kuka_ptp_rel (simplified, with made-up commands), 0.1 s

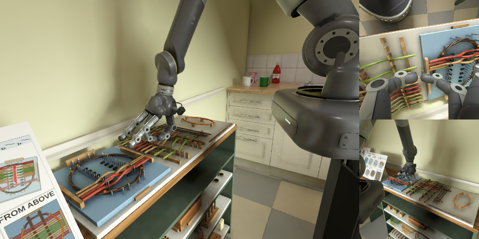R joints 26 31 9 123 13 20 -94, 535 -102 102, 20 11 -97, 56 80 21, 5, tips 0 -15 158, 30 125 157, 0 13 160, -30 124 157. Torso joints 841. Base. Camera 309 518 390, 20 -93 -31, -98 -20 -4

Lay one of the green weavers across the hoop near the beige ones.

PTP_REL {A1 -1.53, A2 -0.91, A3 -3.31, A4 1.72, A5 3.42, A6 -2.01, A7 6.91}
GRIP(5.4)
